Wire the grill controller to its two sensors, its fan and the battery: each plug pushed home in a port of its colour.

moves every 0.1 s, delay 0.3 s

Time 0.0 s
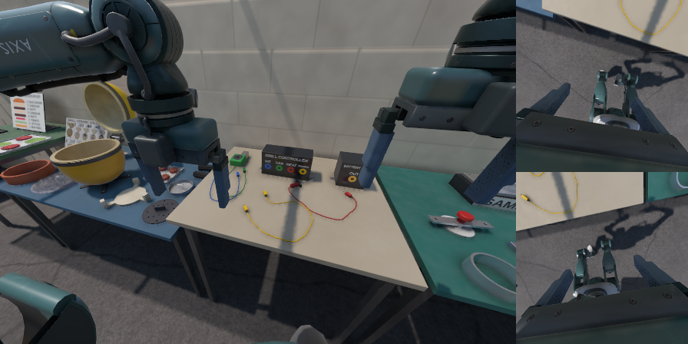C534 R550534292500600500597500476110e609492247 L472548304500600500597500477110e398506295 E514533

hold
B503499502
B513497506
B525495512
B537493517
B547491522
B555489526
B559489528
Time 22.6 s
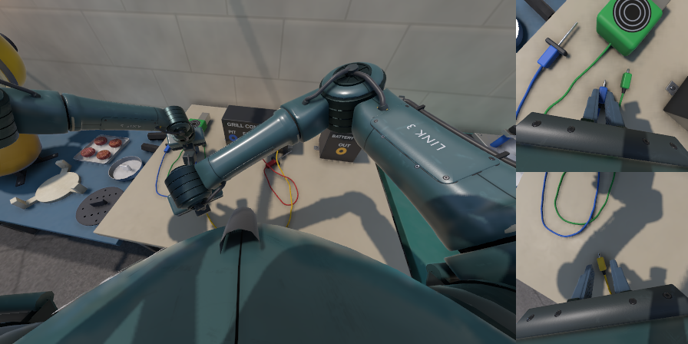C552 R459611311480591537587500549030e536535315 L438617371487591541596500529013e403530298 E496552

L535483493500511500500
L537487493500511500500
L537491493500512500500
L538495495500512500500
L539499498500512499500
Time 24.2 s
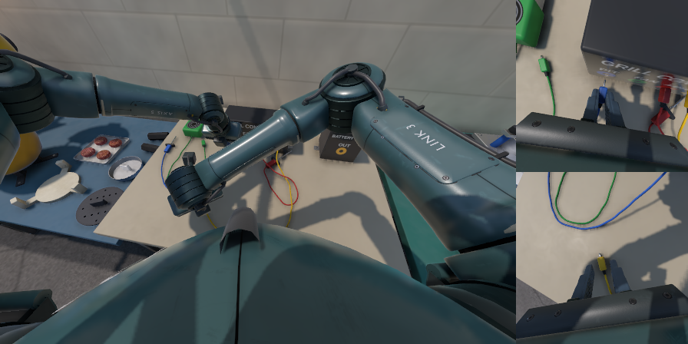C552 R459611311479591537587500549030e536535315 L475608368507591542599500483013e416527304 E496552

L501500506
L501500507
L501500509
L501500512
L502500514502500500500
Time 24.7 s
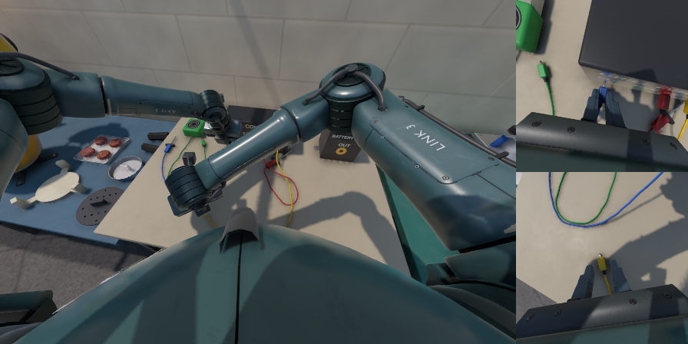C552 R459611311480591537587500549030e536535316 L476608371507591541598500483013e418528305 E496552

L502500515504500499500
L502500518
L502500520505500499500
L502500521
L502499519
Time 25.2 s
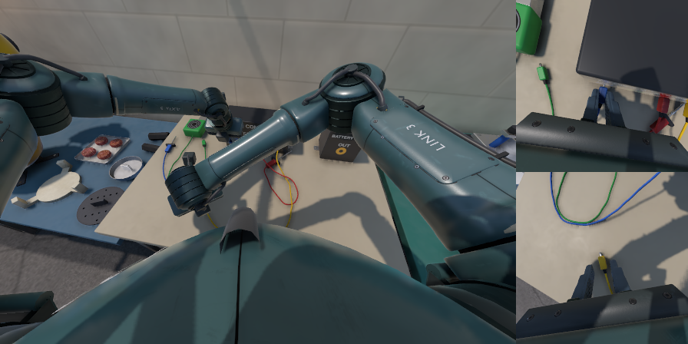C552 R459611311480591537587499549030e536535316 L476608374507591540599500483013e419529306 E496552

hold
hold
R499507504499497500500 L501500511503500499500e503497501
R497513505500495500500 L500500505502500499500
R498516504 L500500501
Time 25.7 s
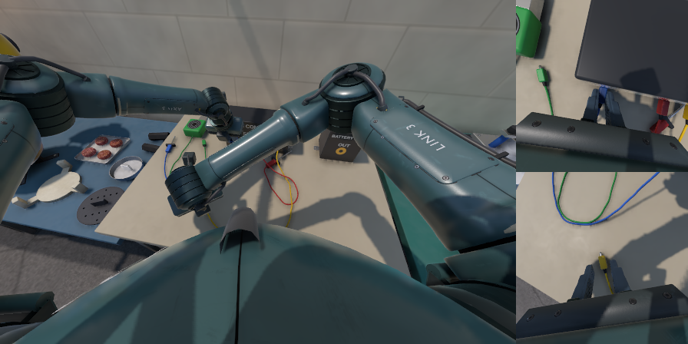C552 R459611311480591537587499549030e536535316 L476608375507591541598501482013e420529307 E496552

R499515500500499500500 L500500499501500500500
R500512499
R500508500
L500500499
R500501500
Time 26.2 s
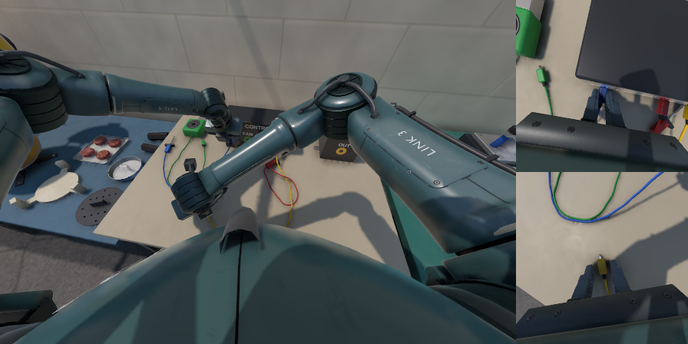C552 R458618311478591536584499554030e535538315 L476608373507591542598501482013e419528305 E496552

hold
hold
R500500500500500500470 L500500498500500500517
hold
hold
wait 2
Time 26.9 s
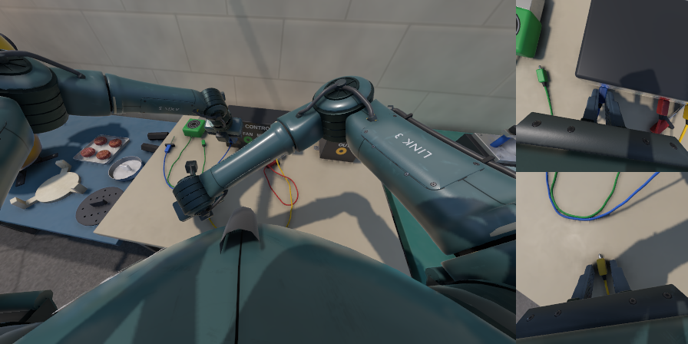C552 R458619312478591536584499553026e535540315 L476608373507590542598501482013e419528305 E496552

hold
R502495500500501500500 L497495498500499500500
R505485501500503500500 L493487495500496500500
R512477504500506500500 L482484497500492500500
R524473508500508500500 L468487503500488500500
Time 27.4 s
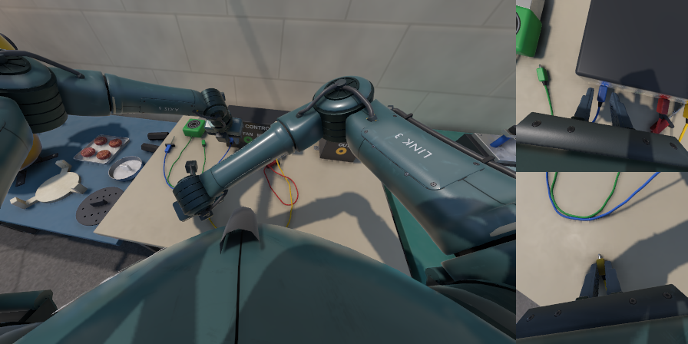C552 R458619312478591536585499553013e535540315 L476608373507591542598501483030e419527305 E496552

R536475512500508500500 L459495510500485500500
R545480515500508500500 L457503515500484500500
R551486516500508499500 L460511517499484500500
R553490516500508499500 L464516517499484500500
R553493517500509500500 L471518514500484500500
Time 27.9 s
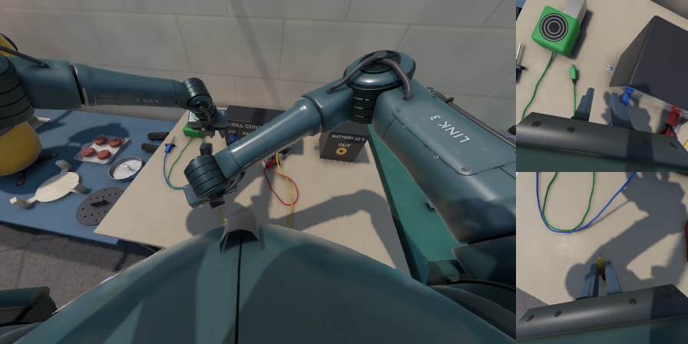C552 R471607316482590539590500543013e545532317 L461602375498590543600500503030e412523302 E496552

R553496518500509500500 L481518509501485500500
R553498517500508499500 L490513504501490501500
R553499517500508499500 L497505501500496501500
R553501517500508500500 L500501500500499500500
R554502518500508500500e546497477
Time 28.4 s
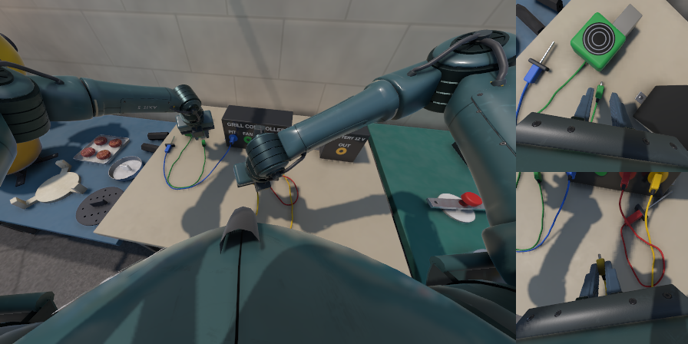C552 R500602325488591541596500528013e573526316 L445611382487591540595500531030e412530303 E496552

R554502518500509499500
R553503518500509499500
R553504519500508500500
R553505519500508500500
R554506519500509500500e529503471
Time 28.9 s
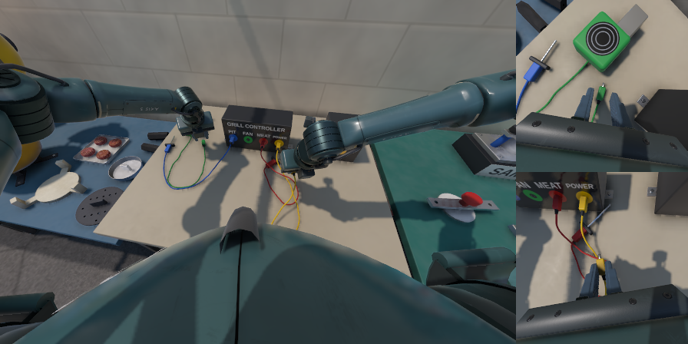C552 R530603334495591542599499512013e599524305 L445611382486590540594500533030e413531303 E496552

R552506519501508499500
R549506519501508499500
R543506518500508500500
R534506516500508500500e509512488
R525505514500509500500e504509495
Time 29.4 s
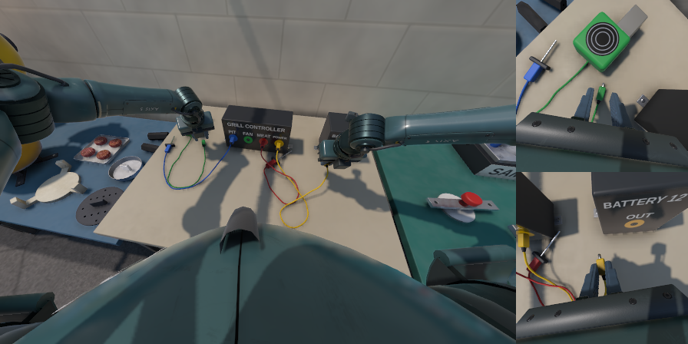C552 R559606345502590543600499497013e617527289 L445611382486590540594500533030e413531303 E496552

R514502509500507500500
R505500504
hold
hold
hold
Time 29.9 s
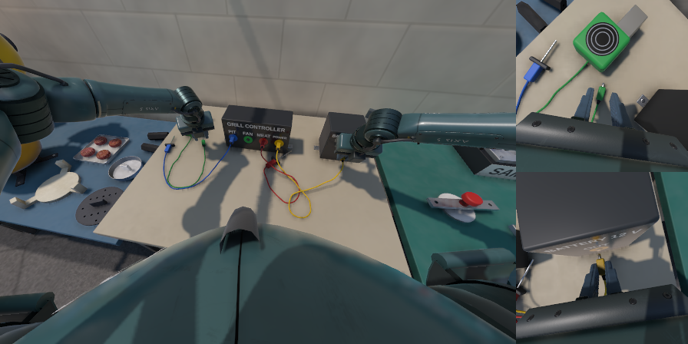C552 R573608352507591541599500483013e622530283 L445611382486590540594500533030e413531303 E496552

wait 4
R500499502
R501499505
R502500506
R501500506
R501500506
R501500507500500500500
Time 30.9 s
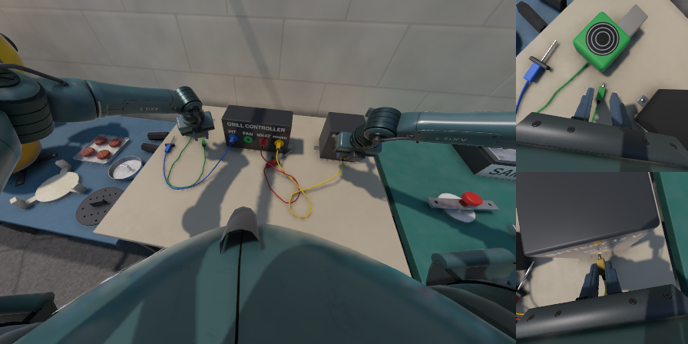C552 R574608353508591542599500483013e621530284 L445611382486590540594500533030e413531303 E496552

R502499510
R502499512502500499500
R502500514503500500500
R502499516504500500500
R503499518505500500500
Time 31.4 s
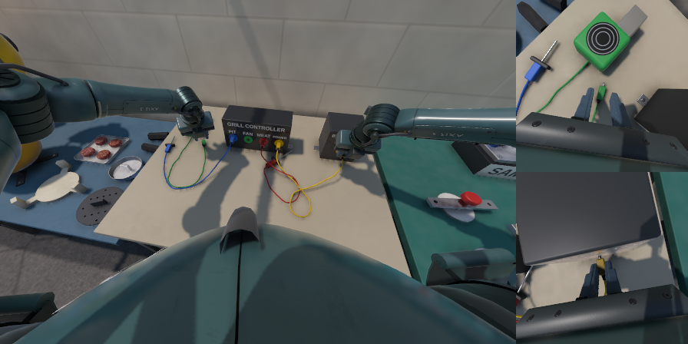C552 R574608355508592540599499483013e620530286 L445611382486590540594500533030e413531304 E496552

R503499520
hold
R503499517505499499500
hold
hold
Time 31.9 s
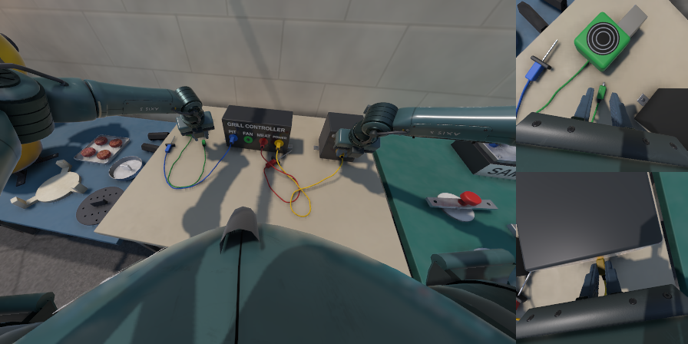C552 R574608357508591540598499482013e620530287 L445610382486590541594500533030e413531304 E496552

R501499511503500500500 L500508504499504500500
R500499504502500500500 L499514505499507500500
R499500501 L499516503500505500500
R499500498501499500500 L500514501
L500511500
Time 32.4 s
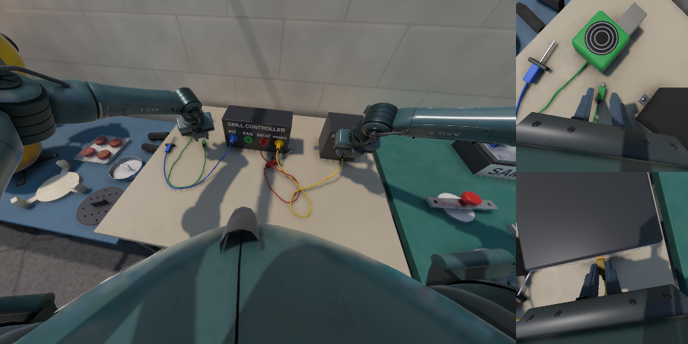C552 R574608356508591540598499482013e620530286 L445612383487591540595500530030e413531304 E496552

L500508500
L500505499
hold
hold
R499499498500500501517 L500499500500500500470
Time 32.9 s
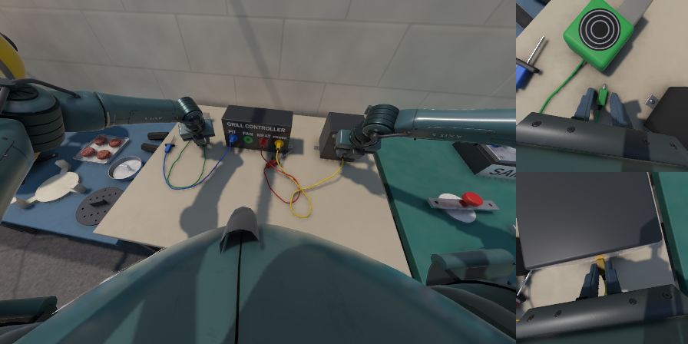C552 R574608355508591541598499483013e620530285 L444619383488590541596500527030e413535303 E496552

hold
hold
L500500500
R499499499 L500499499500501500500
R499492493 L501490496500503500500
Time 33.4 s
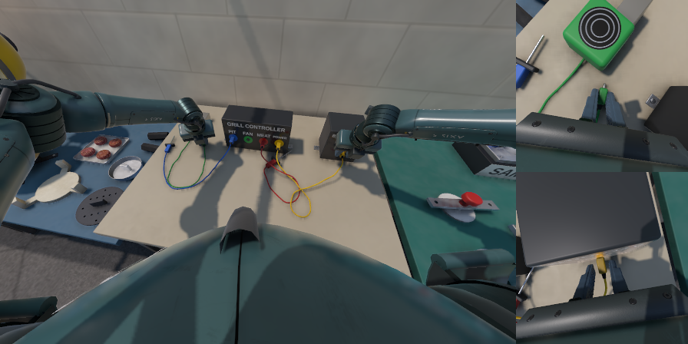C552 R574608355508591542598500483030e621530285 L445619383488590541596500527014e413536304 E496552

R498484486 L504480492500505500500e493482497
R497477480 L513472487500507500500e492476495
R496472477 L522469483500508500500
R496470476 L531471481500508500500
R496470476 L537475481500509500500
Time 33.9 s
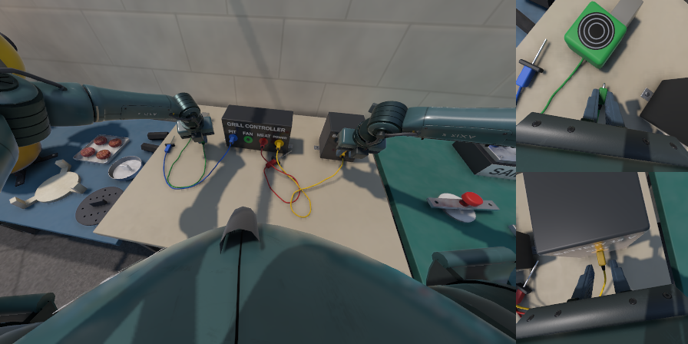C552 R573603351507591542599500483030e622530282 L446613380491590542598500521013e411531302 E496552

R497475481 L543481482499509500500
R498483486499500499500 L546487483499509500500
R499492493 L547494486500508500500
L547500489500508500500
L542510492500509500500
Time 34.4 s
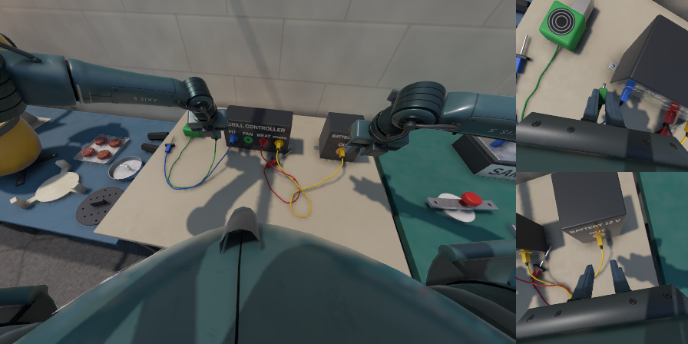C552 R571588339507591542598500483030e627527273 L466600370497591542600501505013e412521302 E496552

L535518497500509499500
L522520502500509499500
L511518504500508500500
L504511503500505500500
hold
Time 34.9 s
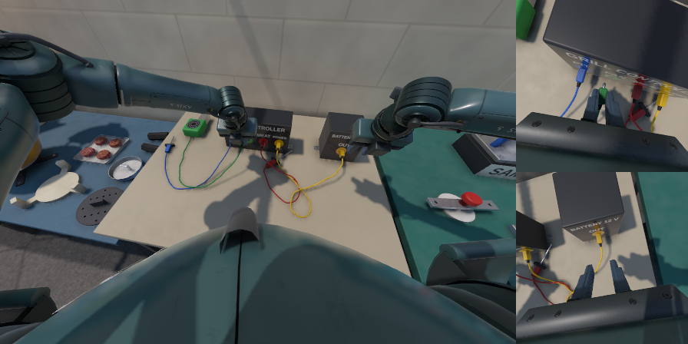C552 R571587338508591541598499483030e627527272 L488604366505591542599500489013e425523306 E496552

hold
hold
L501501504
L502501507
L502501507
L501500507
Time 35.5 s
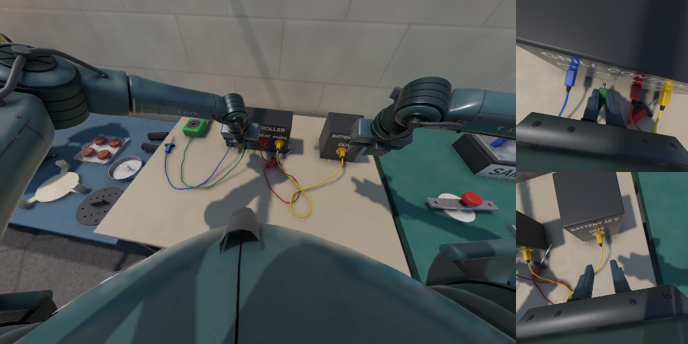C552 R571587338508591541598499483030e627527272 L490608367507591542598500482013e427527307 E496552

L501500507
L501499507
R500500501 L501499510502500500500
L501499512503500499500
L502500513503500499500
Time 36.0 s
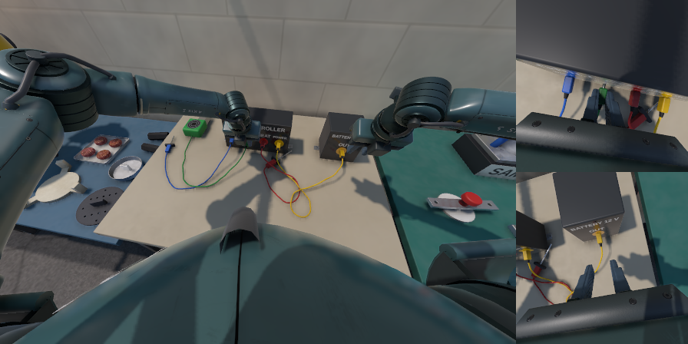C552 R571587338508591541598499483030e627527273 L490608370507591541598500483013e429529308 E496552

L502499515504500499500
L502499516
L502499517504500499500
hold
hold
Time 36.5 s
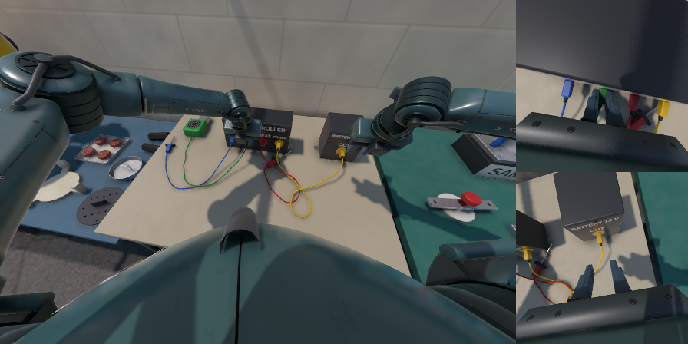C552 R571586338508591541598499483030e627527273 L491608372507591541599501483013e430530309 E496552

L501499511503500499500
L500500505502500499500
L500500501501500499500
L500500499e498495499
L500500499
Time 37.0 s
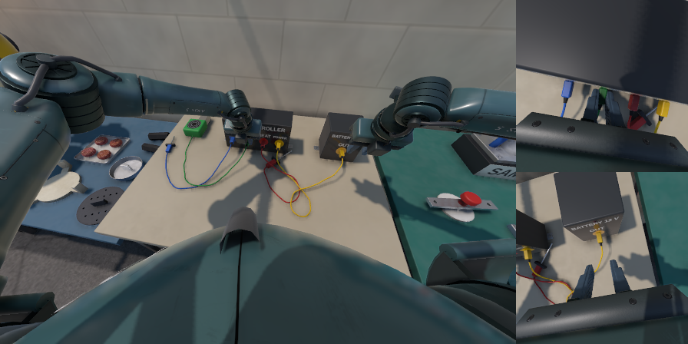C552 R571586338508591541598499483030e627527273 L491608372507591541598501482013e430530309 E496552

L500500499500500500500
hold
hold
L500500498499500500517
hold
hold
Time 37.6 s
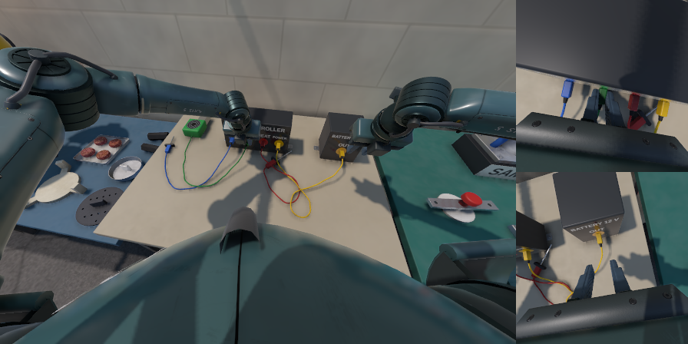C552 R571587338508591541598499483030e627527272 L491608371507590542598500482013e429528308 E496552

hold
hold
hold
L499495497
L498487490
L497479483
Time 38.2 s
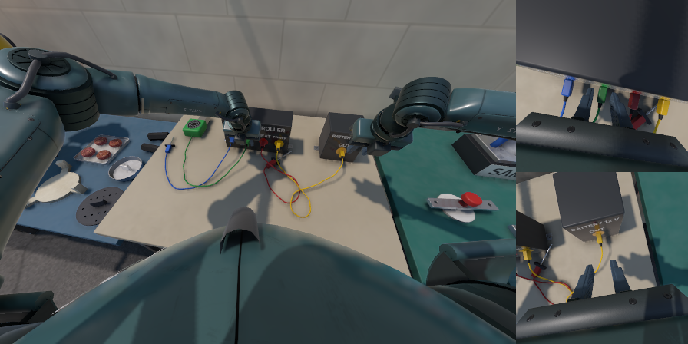C552 R571587338508591541598499483030e627527272 L491608371508591541598500482030e429528308 E496552

L496474478
L496471475
L496470475
L496473479
L497479484500500500500
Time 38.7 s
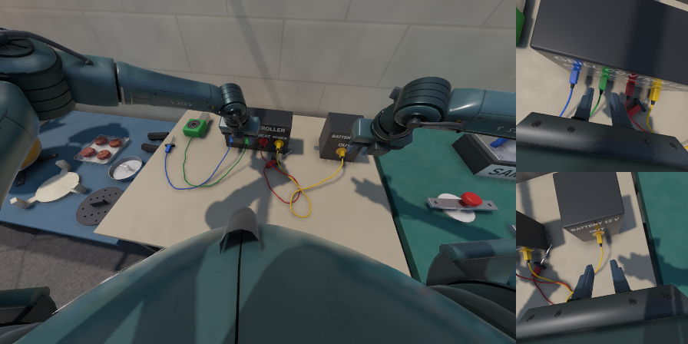C552 R571587338508591541599499483030e627527273 L489600364508591542598500483030e424521306 E496552

L498487489
L499495495
hold
L501500501
hold
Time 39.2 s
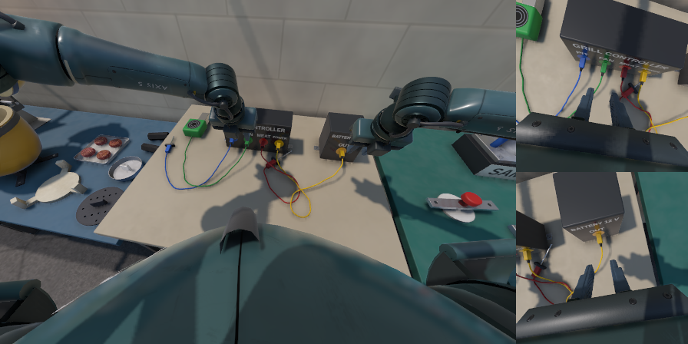C552 R571587338508591541598499483030e627527273 L487587354508590542598500483030e418512301 E496552

L500500500
hold
hold
hold
hold
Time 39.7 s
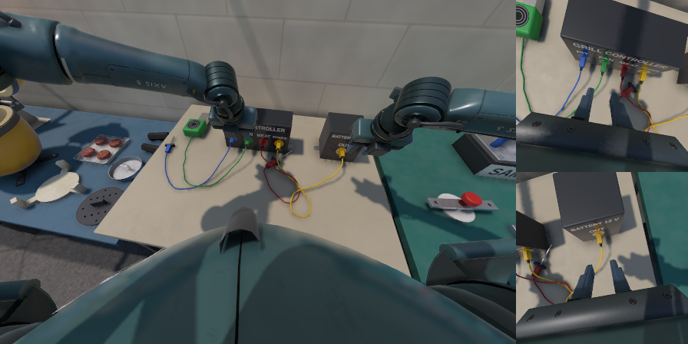C552 R571587338508591541598499483030e627527273 L487587354507591542598500483030e418512301 E496552

hold
hold
hold
hold
hold
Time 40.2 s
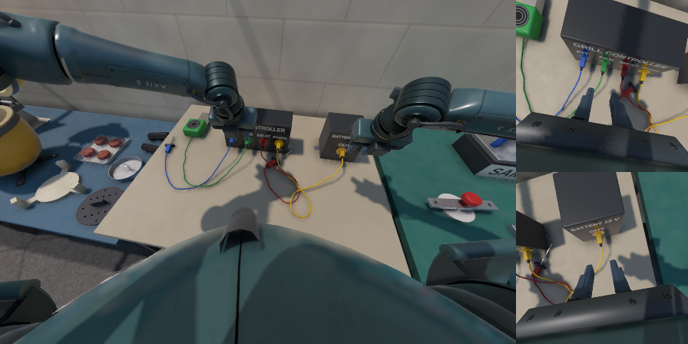C552 R571587338508591541598499483030e627527273 L487587354507591542598500483030e418512301 E496552

done
